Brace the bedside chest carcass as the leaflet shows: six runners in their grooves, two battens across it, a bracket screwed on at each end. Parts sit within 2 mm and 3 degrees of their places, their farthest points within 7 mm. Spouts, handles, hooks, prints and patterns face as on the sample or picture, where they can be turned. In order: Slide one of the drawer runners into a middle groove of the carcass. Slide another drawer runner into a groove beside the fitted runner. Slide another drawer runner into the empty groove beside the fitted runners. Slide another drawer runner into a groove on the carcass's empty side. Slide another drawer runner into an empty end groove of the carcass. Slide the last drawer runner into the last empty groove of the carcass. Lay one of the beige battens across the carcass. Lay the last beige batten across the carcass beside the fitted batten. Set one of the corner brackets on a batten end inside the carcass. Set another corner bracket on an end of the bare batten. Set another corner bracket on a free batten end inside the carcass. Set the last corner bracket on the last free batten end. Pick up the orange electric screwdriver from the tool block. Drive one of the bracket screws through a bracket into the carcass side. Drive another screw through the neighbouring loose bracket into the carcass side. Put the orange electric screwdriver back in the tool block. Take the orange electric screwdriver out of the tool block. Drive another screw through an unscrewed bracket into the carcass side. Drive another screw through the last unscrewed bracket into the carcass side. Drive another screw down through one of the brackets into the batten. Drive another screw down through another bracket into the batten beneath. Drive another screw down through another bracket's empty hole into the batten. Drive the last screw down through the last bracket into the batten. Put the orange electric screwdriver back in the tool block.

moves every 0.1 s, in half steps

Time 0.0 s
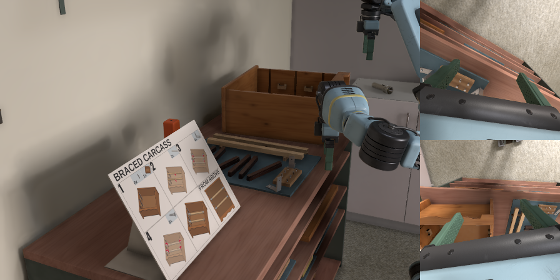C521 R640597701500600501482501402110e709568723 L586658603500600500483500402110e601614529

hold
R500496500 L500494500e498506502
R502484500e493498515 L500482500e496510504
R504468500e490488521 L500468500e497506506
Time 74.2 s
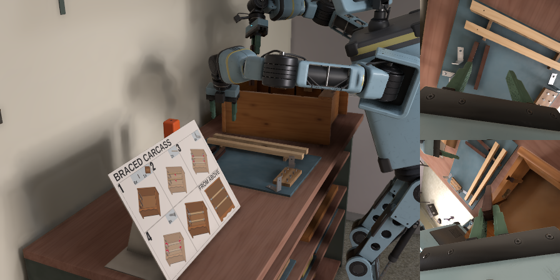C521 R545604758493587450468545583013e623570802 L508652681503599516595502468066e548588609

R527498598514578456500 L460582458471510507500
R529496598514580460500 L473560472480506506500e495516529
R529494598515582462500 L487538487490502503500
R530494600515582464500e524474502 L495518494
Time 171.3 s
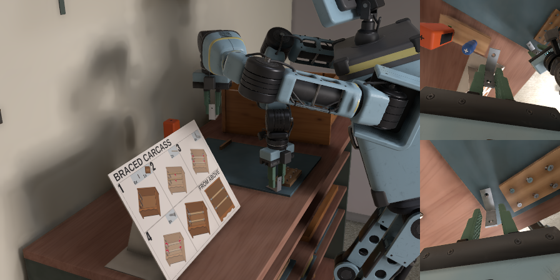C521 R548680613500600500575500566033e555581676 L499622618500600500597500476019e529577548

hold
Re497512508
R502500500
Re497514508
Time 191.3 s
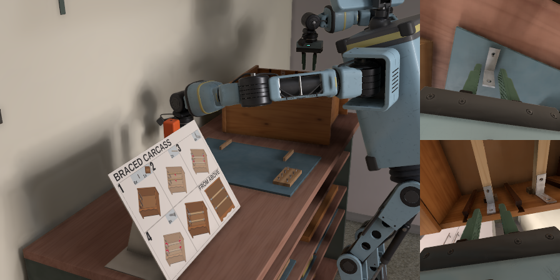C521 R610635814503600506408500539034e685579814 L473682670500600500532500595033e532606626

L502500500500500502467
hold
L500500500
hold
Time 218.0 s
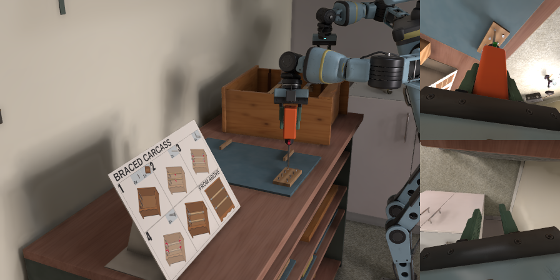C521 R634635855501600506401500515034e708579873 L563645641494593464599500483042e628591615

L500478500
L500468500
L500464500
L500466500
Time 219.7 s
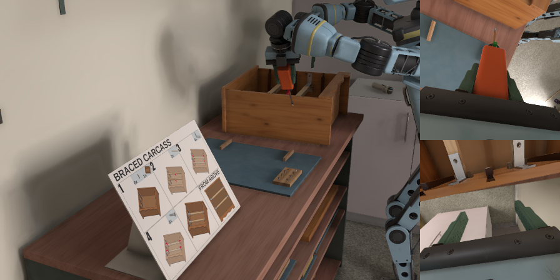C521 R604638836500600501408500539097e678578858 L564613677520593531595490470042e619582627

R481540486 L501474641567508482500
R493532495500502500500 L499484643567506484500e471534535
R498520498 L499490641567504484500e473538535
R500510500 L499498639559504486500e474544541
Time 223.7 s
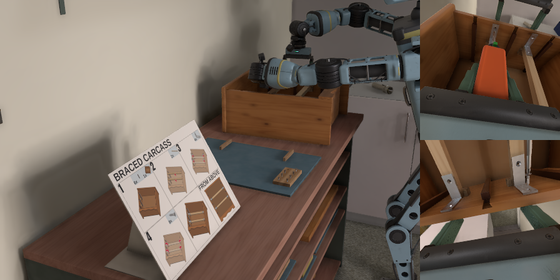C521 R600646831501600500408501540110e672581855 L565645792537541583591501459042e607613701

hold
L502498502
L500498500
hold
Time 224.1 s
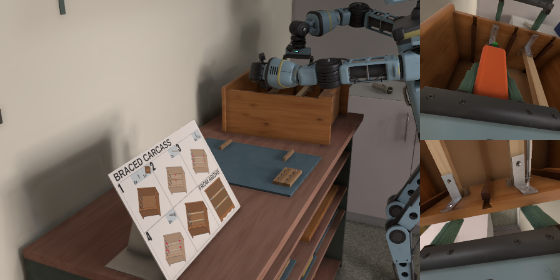C521 R600646831501600501408501540110e672581855 L566645793537541583591500459042e607613702

hold
hold
L502500502
L502500504
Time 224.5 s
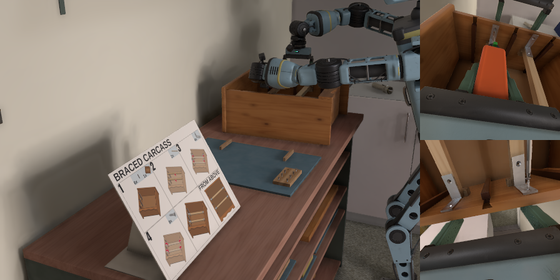C521 R600646831501600501408501540110e672581855 L566645793537541583591500459042e607613702

L504502504
L504500504
L502500504
L502500504
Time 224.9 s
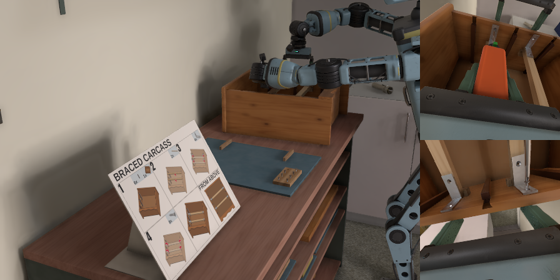C521 R600646831501600501408501540110e672581855 L566646794537541583591500459042e607613703

L502498504
hold
hold
hold
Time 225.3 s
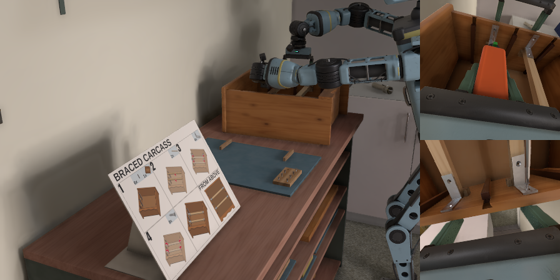C521 R600646831501600501408501540110e672581855 L567646795537541583591500459042e607613703

L500500498
hold
hold
hold
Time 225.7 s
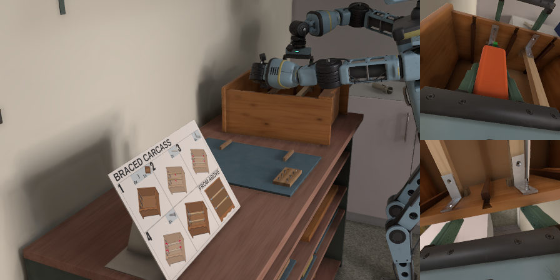C521 R600646831501600501408501540110e672581855 L567646795537541583591500459042e607613703

hold
L502500502
L504500504
L507498505
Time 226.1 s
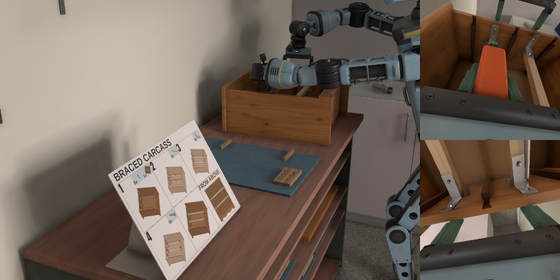C521 R600646831501600501408501540110e672581855 L567646795537541583591500460042e607613703

hold
L505498508
L505498508
hold
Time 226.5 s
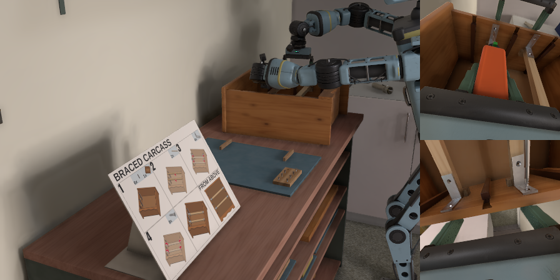C521 R600646831501600501408501540110e672581855 L567646795537542583591500460042e607613703

hold
hold
hold
hold
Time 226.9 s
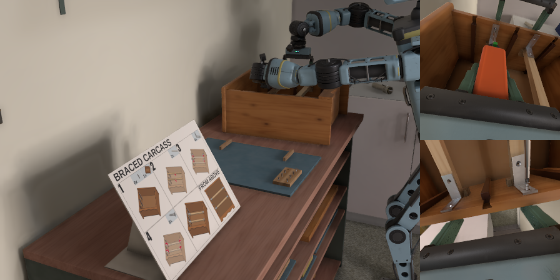C521 R600646831501600501408501540110e672581855 L567646795536542583592500460042e607613703

hold
hold
L504498502
L502498498
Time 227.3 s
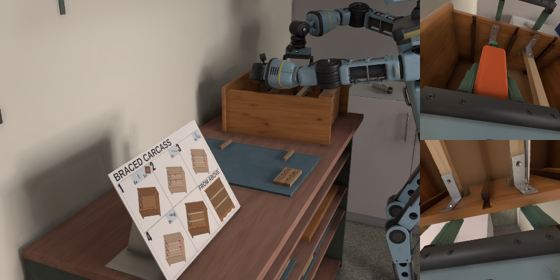C521 R600646831501600501408501540110e672581855 L567646795537541583591500460042e607613702

L500498498
hold
hold
hold
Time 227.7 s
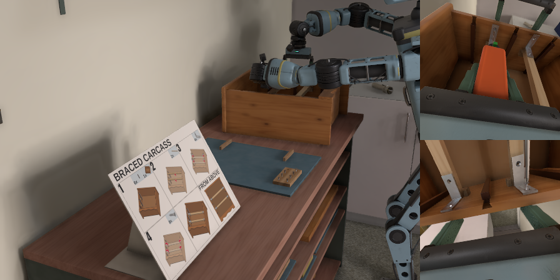C521 R600646831501600501409501540110e672581855 L567646795537541583591500459042e607613703

hold
L500498498
hold
hold
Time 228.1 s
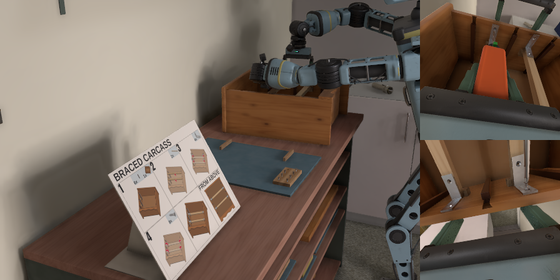C521 R600646831501600501408501540110e672581855 L567646795537541583591500459042e607613703

hold
hold
L500496500
hold
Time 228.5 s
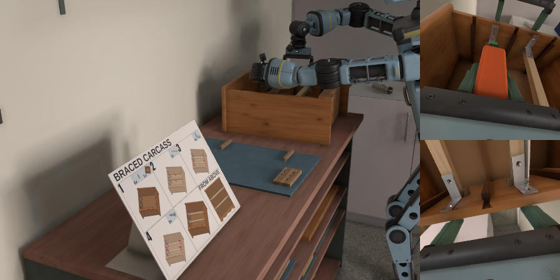C521 R600646831501600501408501540110e672581855 L567646795537541583591500459042e607613703

L502498502
L504500504
L507500505
hold
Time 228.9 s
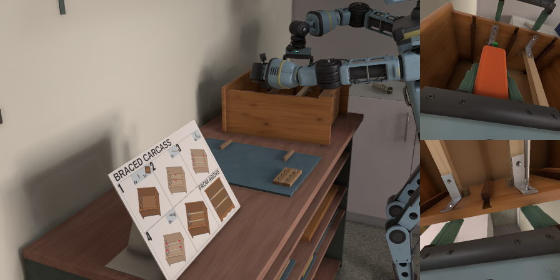C521 R600646831501600501408501540110e672581855 L567646795537541583592500460042e607613702

hold
L505498508
hold
hold
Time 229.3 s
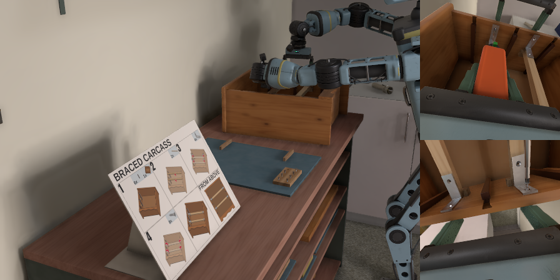C521 R600646831501600501408501540110e672581855 L567646795537542583592500460042e607613702

hold
hold
hold
hold
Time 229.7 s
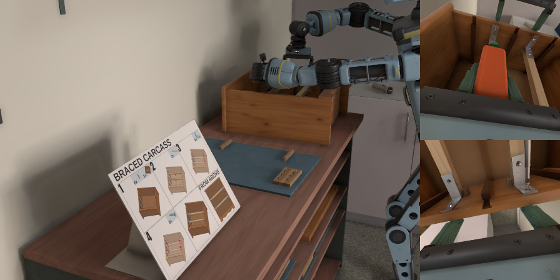C521 R600646831501600501408501540110e672581855 L567646795537542583592500460042e607613702

hold
L507498507
L509498509
hold
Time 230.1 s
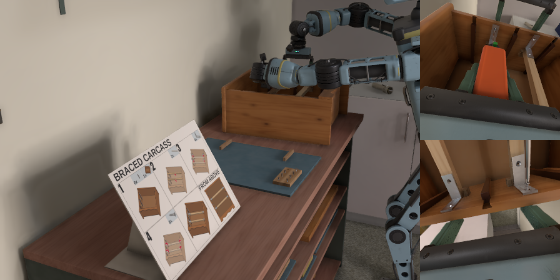C521 R600646831501600501408501540110e672581855 L567646795536542583592500460042e607613702

L509498511
L509498513
L511498513
hold
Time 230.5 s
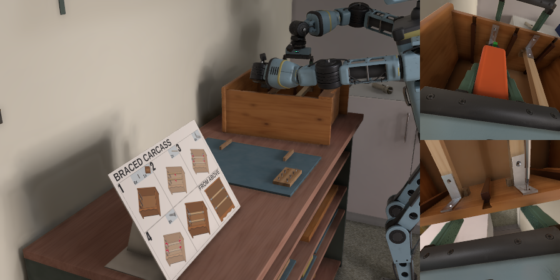C521 R600646831501600501408501540110e672581855 L567646795536542583592500460042e607613702

hold
hold
hold
hold
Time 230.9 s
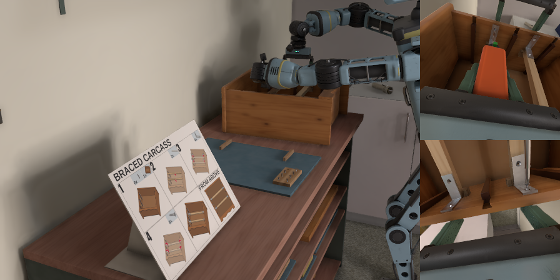C521 R600646831501600501408501540110e672581855 L567646795536542583592500460042e607613702

hold
hold
hold
R497500494 L511500515
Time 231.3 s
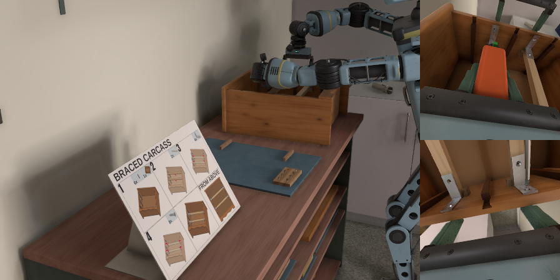C521 R600646831501600501408501540110e672581855 L567646795536542583592500460042e607613702

R497500492 L516500519
R495500488 L518500522
R493500485 L521500526
L523500526
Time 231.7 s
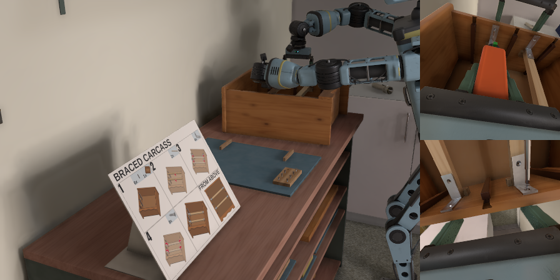C521 R600646831502600501408501540110e672581854 L567646795536542584592500461042e607613702

L523500528
hold
L521500530
hold
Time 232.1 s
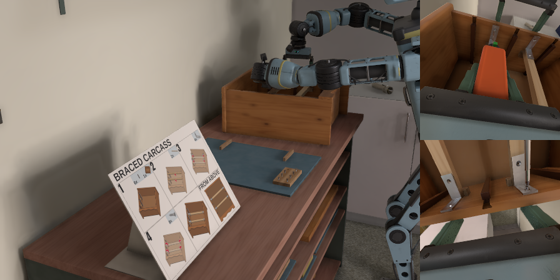C521 R600646831502600501408501540110e672581854 L567646796536541584592500461042e607613701

hold
L521500530
hold
L523500530
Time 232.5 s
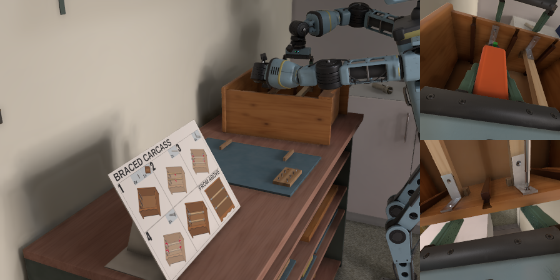C521 R600646831502600501408501540110e672581854 L568646796536541584592500461042e607613702

hold
L521500530
L521500530
L521500530
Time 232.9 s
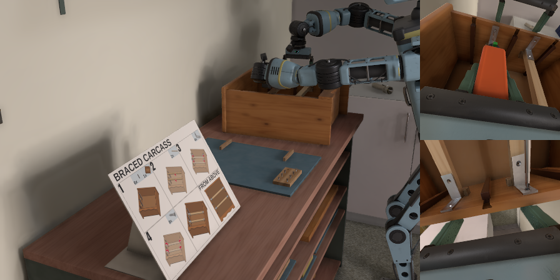C521 R600646831502600501408501540110e672581854 L568646796536541584592500461042e607613702

L523500532
hold
hold
R492500483 L523500532
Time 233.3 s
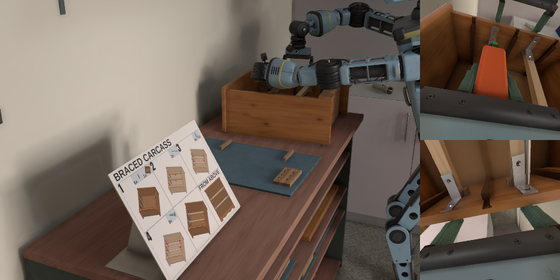C521 R600646831502600502408501540110e672581854 L568646797536542584592500461042e607613702

hold
hold
hold
L521500530
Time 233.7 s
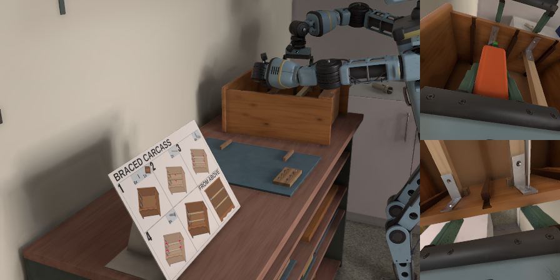C521 R600646831502600502408501540110e672581854 L568646797536541584592499461042e607613703

L521500530
hold
hold
hold
R495500490 L509498515
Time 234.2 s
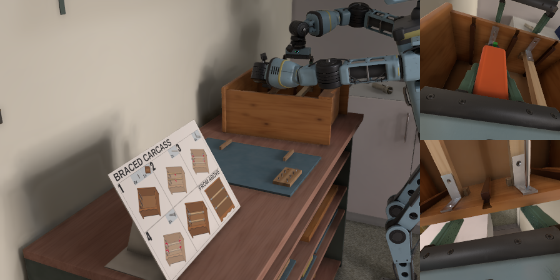C521 R600646831502600501408501540110e672581854 L568646797536541583592498461042e607613703

R498500496 L498498504
L498498500
L500498500
L500498498
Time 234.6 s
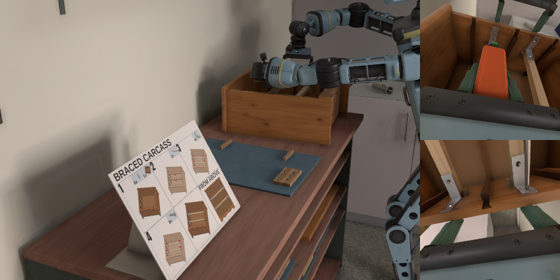C521 R600646831501600501408501540110e672581855 L567646797537542583591500459042e608613705

L497496492
L494488482
L491476467
L489464449e476480434
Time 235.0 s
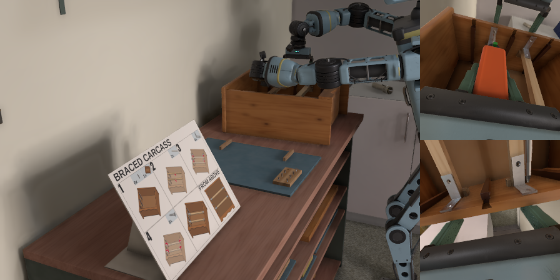C521 R600646831501600501408501540110e672581854 L566642792537541583591501459042e606612700

L491452431
L497444410
R500498496 L502436397
L503434387
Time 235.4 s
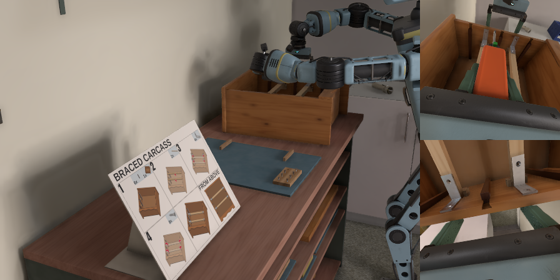C521 R600646831501600501408501540110e672581855 L566630772536542583591501460042e602606677

L505434383
L505434383502502498500e512468398
Re498492496 L505434385
L505436383
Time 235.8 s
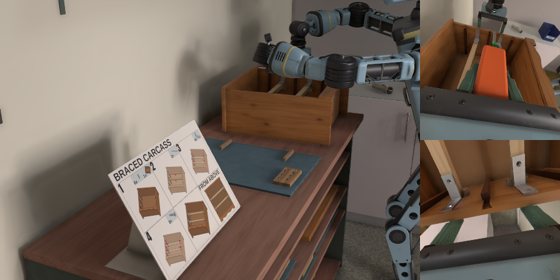C521 R600646831501600501408501540110e672581854 L567616747537541583591501459042e604600654

L505438381496500500500
L503452379486500501500
L502466377476500504500
L504490371461500510500
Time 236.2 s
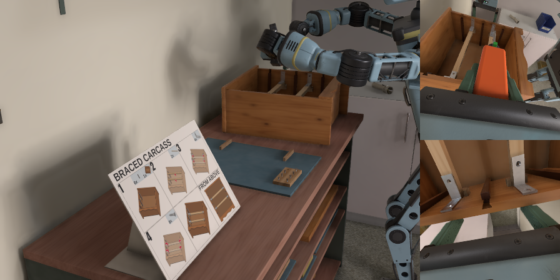C521 R600646831501600501408501540110e672580854 L569607720535553577592498460042e611593638

L503514365447498513500e532458453
L501534361439496514500e532464457
L499548361435494516500e532474459
L497556360431494519500e531482463
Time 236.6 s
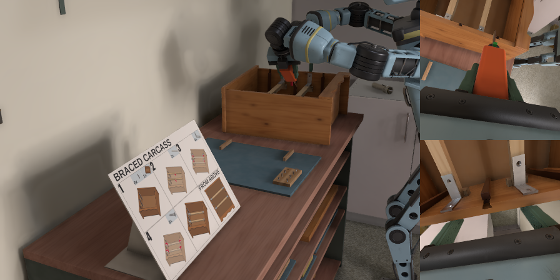C521 R600646831501600501408501540110e672580854 L569615691525586545593491466042e618586627

L497554360431494519500
L499554359434492520500
L499554359434490522500
L497550362436492524500
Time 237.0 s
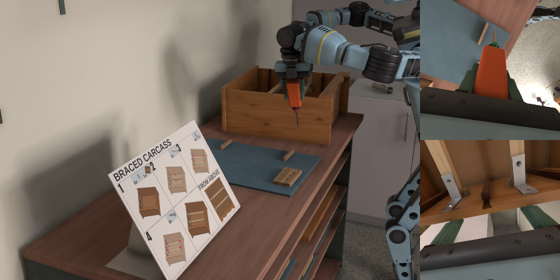C521 R600646831501600501408501540110e672580854 L570627661508600499597492476042e625586618

L496548370440492524500
L496546394452494519500
L496544420463496514500
L497536452477496510500
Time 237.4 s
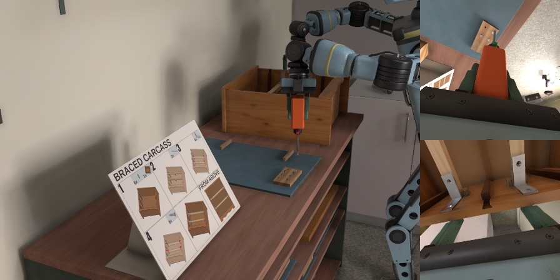C521 R600646831501600501408501540110e672580854 L569637640496594467598497481042e632591612

L500526476488498505500
L499512492
hold
hold
hold
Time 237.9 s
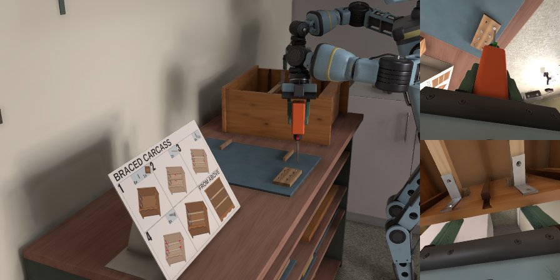C521 R600646831501600501408501540110e672580854 L569640638495593464598498482042e632592611

L500504498
L498508498
L498510498
L498512500
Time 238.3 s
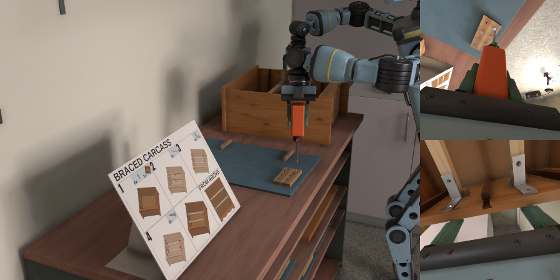C521 R600646831501600501408501540110e672580854 L569642638495593464598498482042e632592611

L498510500
L500506498
L500502498
hold
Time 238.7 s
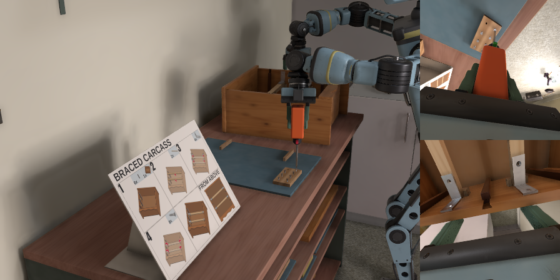C521 R600646831501600501408501540110e672580854 L569643638495593464598498482042e632593611

hold
L500500500
L500502498
L500502498e500492500
L500502498
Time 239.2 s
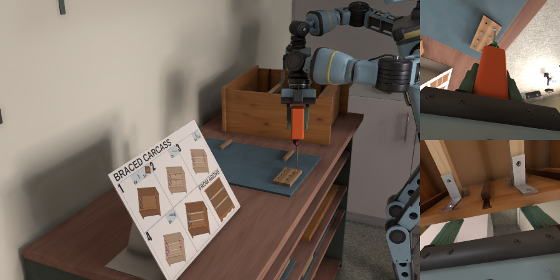C521 R600646831501600501408501540110e672580854 L569644638495593464598498482042e632592611

hold
L500500498
hold
hold
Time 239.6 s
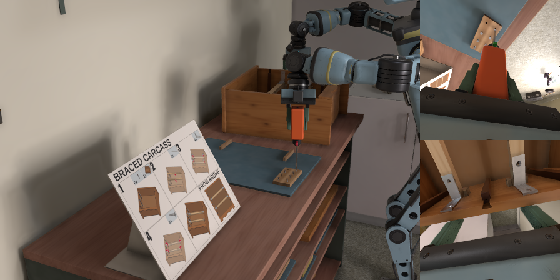C521 R600646831501600501408501540110e672580854 L569644638495593464598498482042e632592611

L500500500
hold
hold
L502502500
